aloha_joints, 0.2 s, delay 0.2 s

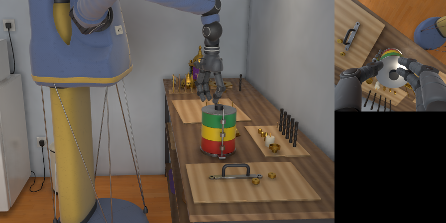R joints 125 59 -129 121 -74 11 14, 632 -401 248, 1 1 -100, -68 73 0, 35, tips 0 -29 176, 15 29 177, -15 28 178. Torso joints 745. Base. Camera 753 -2024 677, -17 94 -29, 98 18 0
[2.185, 1.033, -2.245, 2.109, -1.294, 0.186, 0.247, 0.23, 0.000, -0.029, 0.176, 0.015, 0.029, 0.177, -0.015, 0.028, 0.178, 0.745, 0.000, 0.000, 0.000]

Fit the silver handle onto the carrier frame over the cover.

[2.193, 1.092, -2.271, 2.114, -1.314, 0.160, -0.116, 0.24, 0.000, -0.030, 0.177, 0.015, 0.028, 0.179, -0.015, 0.029, 0.178, 0.745, 0.000, 0.000, 0.000]
